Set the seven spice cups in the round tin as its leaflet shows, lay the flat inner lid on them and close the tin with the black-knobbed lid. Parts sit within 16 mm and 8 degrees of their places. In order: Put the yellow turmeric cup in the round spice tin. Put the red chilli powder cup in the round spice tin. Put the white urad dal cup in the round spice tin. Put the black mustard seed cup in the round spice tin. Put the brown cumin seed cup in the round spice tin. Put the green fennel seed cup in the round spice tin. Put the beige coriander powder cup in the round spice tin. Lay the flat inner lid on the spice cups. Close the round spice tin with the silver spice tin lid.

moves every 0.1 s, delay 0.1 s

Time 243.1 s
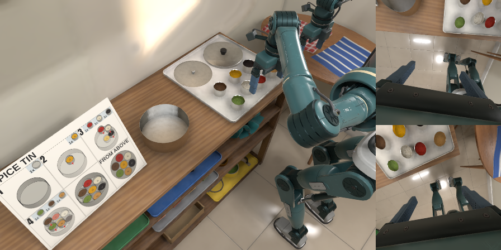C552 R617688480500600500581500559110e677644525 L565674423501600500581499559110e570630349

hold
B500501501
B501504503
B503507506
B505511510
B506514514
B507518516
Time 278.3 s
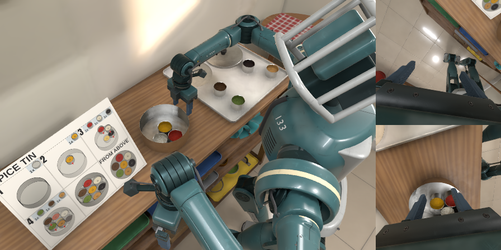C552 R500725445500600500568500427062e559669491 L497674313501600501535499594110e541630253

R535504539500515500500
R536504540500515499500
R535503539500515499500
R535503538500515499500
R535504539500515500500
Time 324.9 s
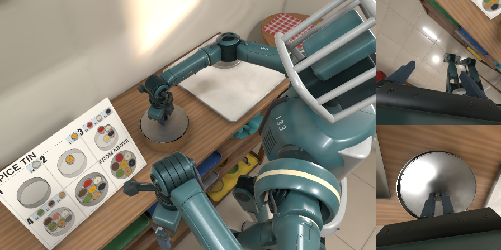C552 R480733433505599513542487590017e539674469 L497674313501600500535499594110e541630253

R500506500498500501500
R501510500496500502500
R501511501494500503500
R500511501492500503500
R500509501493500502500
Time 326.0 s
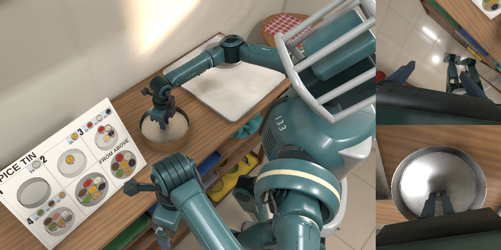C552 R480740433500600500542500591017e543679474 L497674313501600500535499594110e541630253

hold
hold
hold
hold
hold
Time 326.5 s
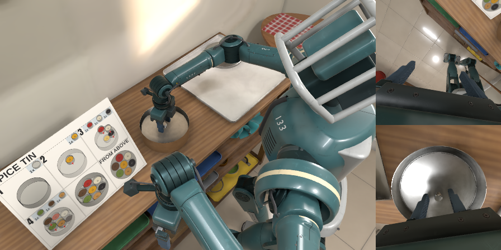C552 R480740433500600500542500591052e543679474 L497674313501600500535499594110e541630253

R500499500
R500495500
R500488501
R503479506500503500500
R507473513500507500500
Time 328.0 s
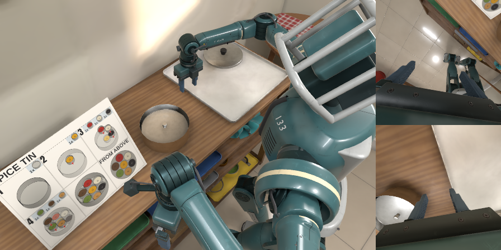C552 R505729478499600500581501559054e575672499 L497674313501600501535499594110e541630253

R526503547500514500500
R527503547501514500500
R526503546501514500500
R527503548500515500500e526493504
R527503547500515499500
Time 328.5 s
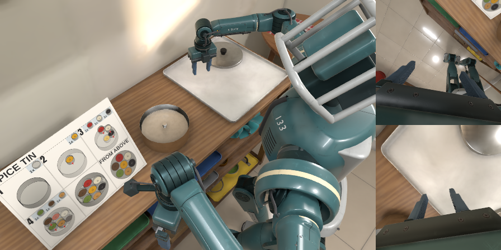C552 R519731503500600500594500535054e593671504 L497674313501600500535499594110e541630253

R526502547501514500500
R526503547501514500500
R527503547500515500500
R527504548500515500500
R526505546501514500500
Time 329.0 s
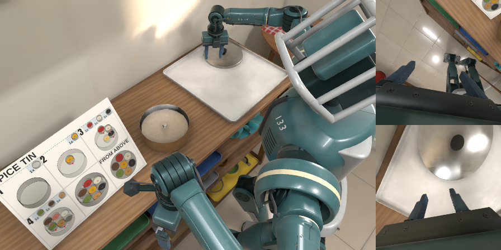C552 R533732529500600499600500507054e603669505 L497674313501600500535499594110e541630253

R526507544501513499500
R523508541501512499500
R518511532501509500500
R512512521500505500500
R506509511500502500500
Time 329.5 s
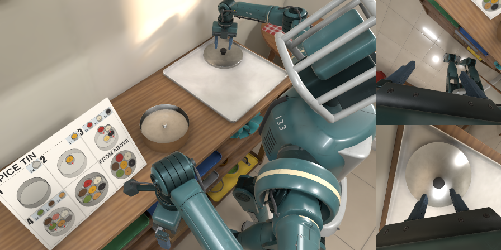C552 R545737550500600500599500486054e604670504 L497674313501600500535499594110e541630253

R501505504
R499502500501500500500
hold
hold
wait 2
R501504505
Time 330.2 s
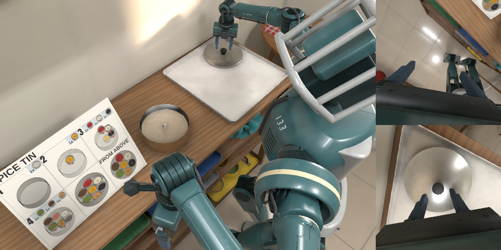C552 R546739552500600500599500485054e602671504 L497674313501600500535499594110e541630253

R502509508
R502514506
R501515502
R500512500
R500508500
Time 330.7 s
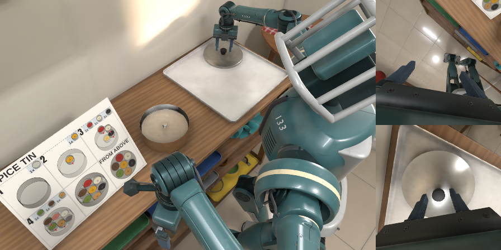C552 R546744554500600500599500485054e600673504 L497674313501600500535499594110e541630253

R500504500
hold
R500500500
hold
R500500500500500500470
hold
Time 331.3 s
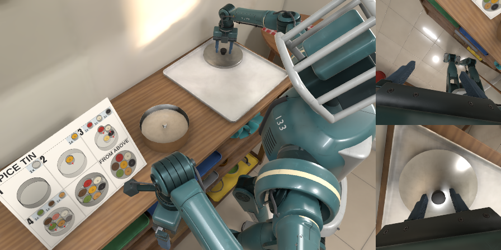C552 R546747554500600500599500485054e599674504 L497674313501600500535499594110e541630253

hold
hold
hold
hold
R500499500
R500494500
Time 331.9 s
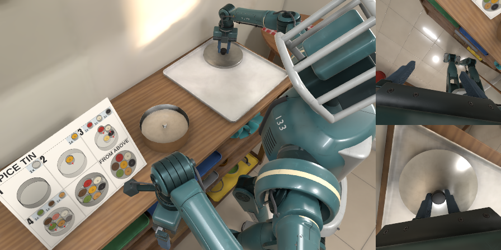C552 R546747554500600500599500485031e599674504 L497674313501600500535499594110e541630253

R499487500500499500490
R498475498500496500500
R496466494500492500500
R490463482500488500500
R483465470499485500500
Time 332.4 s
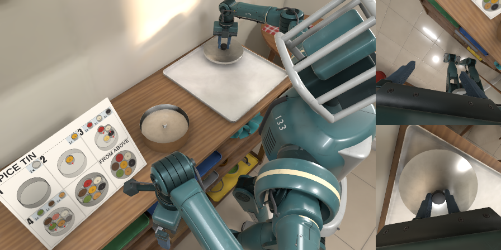C552 R546737553500600500600500491031e602671504 L497674313501600500535499594110e541630253

R478474461499485500500
R475484455499485500500
R473492452499484500500e498497500
R473496452499484500500e493498500
R473498451499484500500e489499500
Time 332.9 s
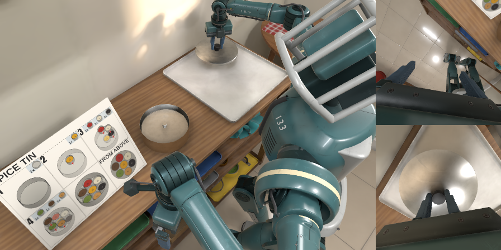C552 R534725532500600500598500520031e604667505 L497674313501600500535499594110e541630253

R473500451499484500500
R473500452500484500500
R473500452500484500500
R474500452499484500500
R474500452499484500500
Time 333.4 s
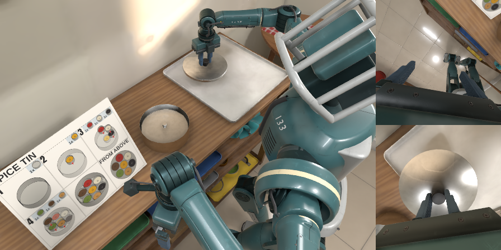C552 R520725506500600501588499548031e595668504 L497674313501600500535499594110e541630253

R473500452500484500500
R473499452500484500500
R474499453499485501500e468501491
R473500452499484501500e465501488
R474500452500484500500e463501485
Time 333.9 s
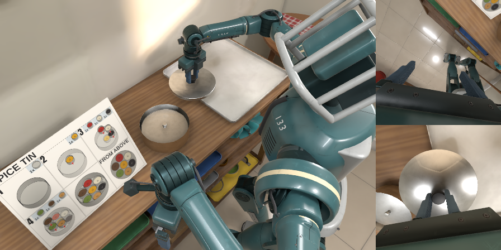C552 R506725480500600500569500572031e579670500 L497674313501600500535499594110e541630253

R474500452500485500500
R475500454500485500500
R477502457500486500500
R481503465500491501500
R486503475500495501500
